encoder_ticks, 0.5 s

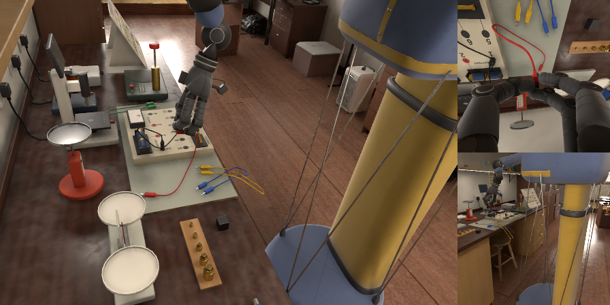R joints 80 33 -109 121 -57 -40 76, 642 -28 942, 36 19 -91, -9 98 17, 0, tips 0 -9 160, 15 17 160, -15 1 159. Torso joints 891. Base. Camera 733 730 1431, -24 -77 -59, -97 23 9
2961,2420,807,3423,1395,1598,2909,0,0,-9,160,15,17,160,-15,1,159,891,0,0,2048

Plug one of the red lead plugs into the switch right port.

2935,2406,810,3343,1414,1644,2850,0,0,5,150,15,1,152,-15,-7,154,891,0,0,2048
